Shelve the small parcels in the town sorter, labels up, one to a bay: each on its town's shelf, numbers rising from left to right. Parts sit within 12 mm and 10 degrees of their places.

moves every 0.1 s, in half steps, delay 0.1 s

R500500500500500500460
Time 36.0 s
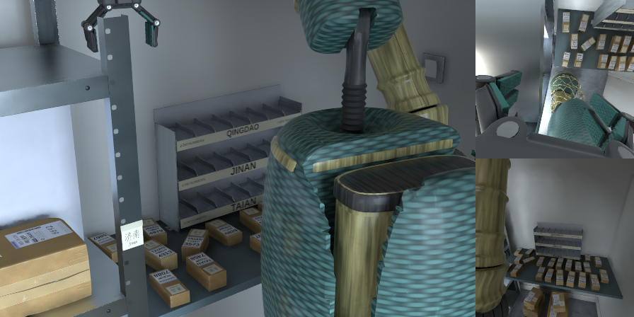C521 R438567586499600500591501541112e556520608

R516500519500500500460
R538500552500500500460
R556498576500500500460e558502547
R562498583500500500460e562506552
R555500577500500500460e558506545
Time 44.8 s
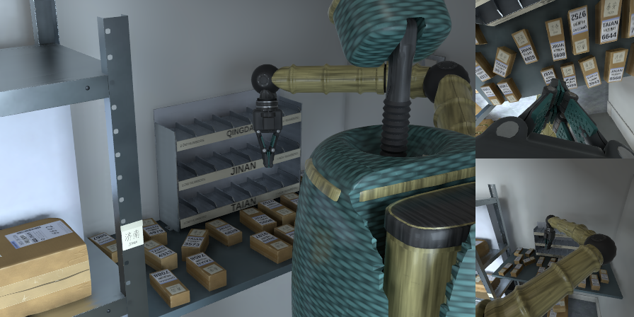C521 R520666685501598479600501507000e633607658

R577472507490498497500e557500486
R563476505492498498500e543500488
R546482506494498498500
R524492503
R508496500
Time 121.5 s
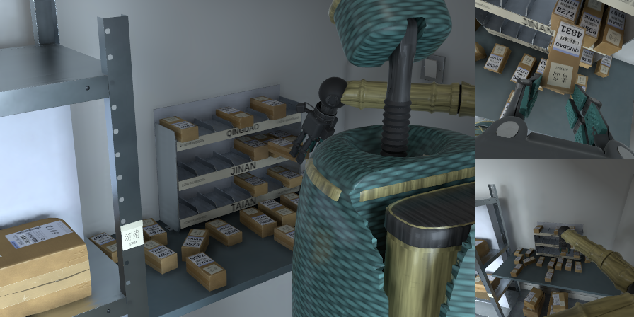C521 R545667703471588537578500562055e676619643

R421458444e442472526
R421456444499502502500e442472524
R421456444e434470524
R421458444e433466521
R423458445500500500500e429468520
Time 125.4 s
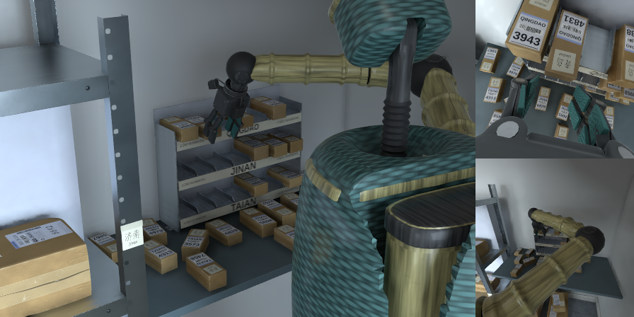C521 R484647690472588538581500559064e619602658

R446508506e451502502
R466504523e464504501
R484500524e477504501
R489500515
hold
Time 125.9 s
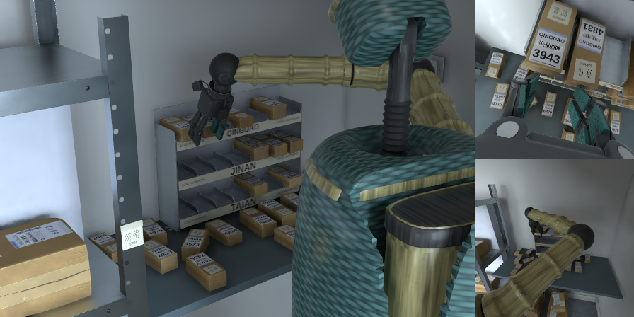C521 R473648690472588538581500559064e608602659

hold
hold
hold
hold
R520486469500500500509
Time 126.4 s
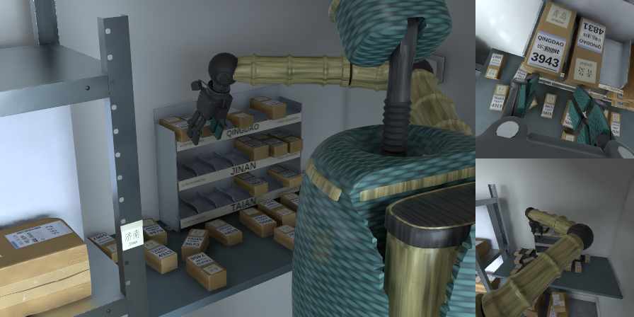C521 R472648691472588538581500559064e608603659

R538478438e539482495
R539496420e539492497
R527530414e527504500
R513552416e510514503
R506560418e499516504
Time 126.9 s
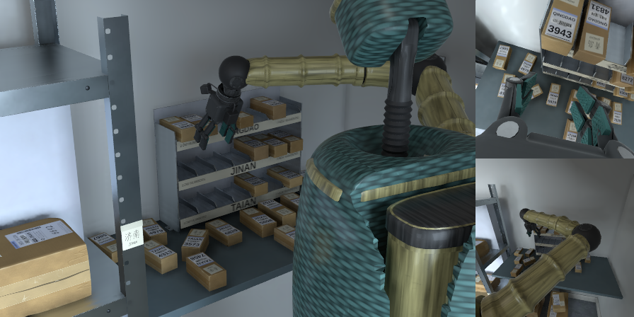C521 R480648675471588538581500559073e616600658

R506564418498502499500e492516504
R506564418e488518505
R506564420e482522505
R506564420501500498500e477524506
R506564420e474522504
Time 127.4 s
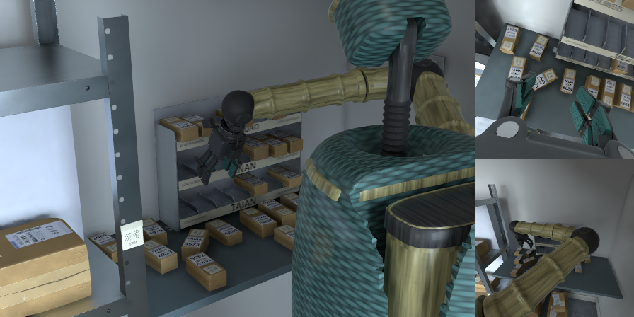C521 R482666653472588538581500558073e614605659

R505562422e472520504
R505562422498502499500e469526505
R506562420e465532506
R506564420e461534505
R505562422e454530500
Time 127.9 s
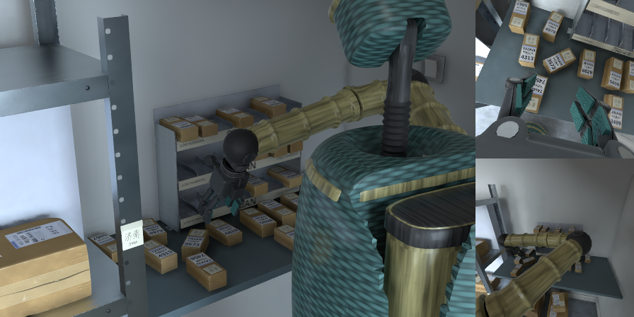C521 R483682633473588539582500557073e605613660

R505554430e456526499
R503546442500502500500e462528501
R503536455e470526501
R503528463
R502516480
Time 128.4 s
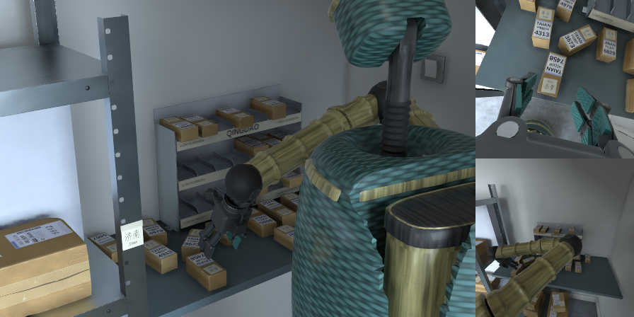C521 R485698614473588539582500557073e594620661

hold
hold
hold
hold
R496546499
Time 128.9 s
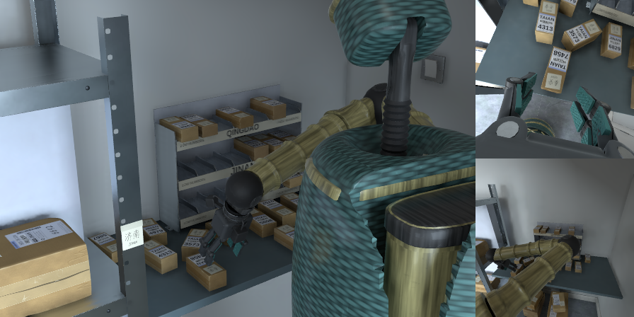C521 R485700611474588539582500557073e593622660

R496588501500502500500e485558502
R496588501
R498564499
R501542498
R501526496e500524500
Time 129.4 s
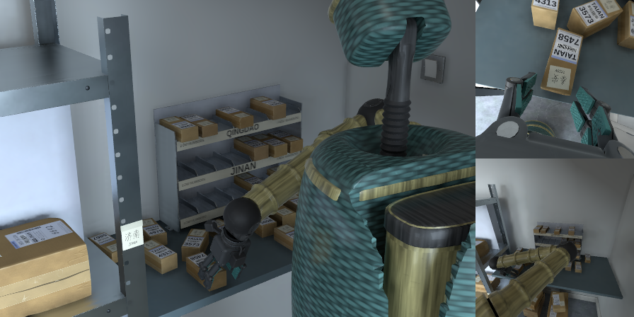C521 R484718612474588539583500556073e589632660

R500512500
hold
hold
hold
hold
hold
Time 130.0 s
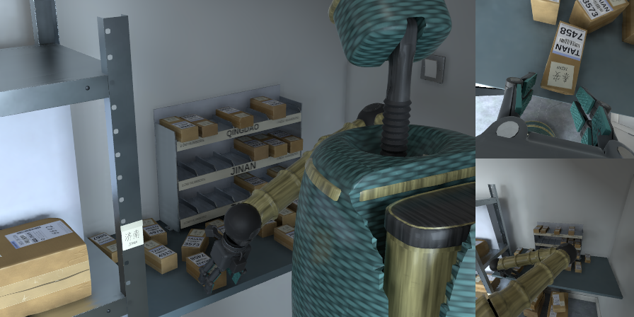C521 R484720612474588539583500556073e589635660

R503500499
hold
hold
hold
R500500500500500500460
R500500500500500500460
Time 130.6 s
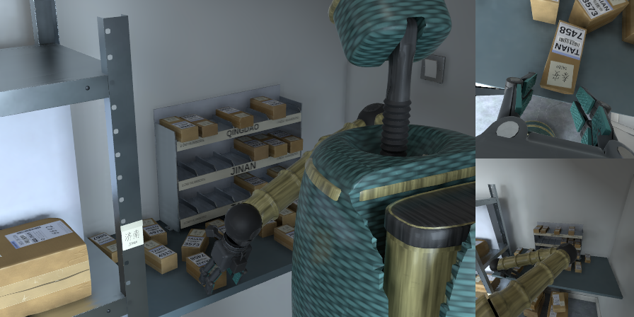C521 R485720612474588539583500556073e589635660

R500500500500500500460
R500500500500500500460
R498502499500500500490
R498500499500500500490
R500480500500500500490
R500442500
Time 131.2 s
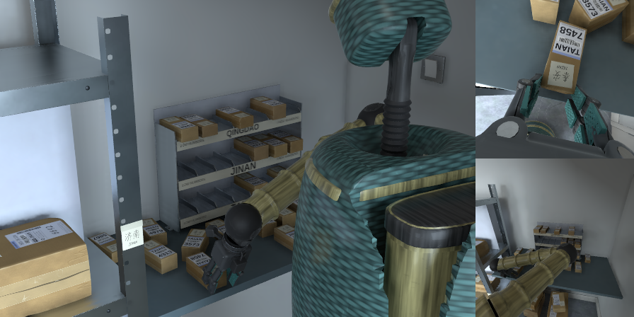C521 R485720612474588539583500556053e589635660

R507418511e526446504
R522420532e549452503
R537444555e576464505
R548474574e598478507
R556492584e606486503
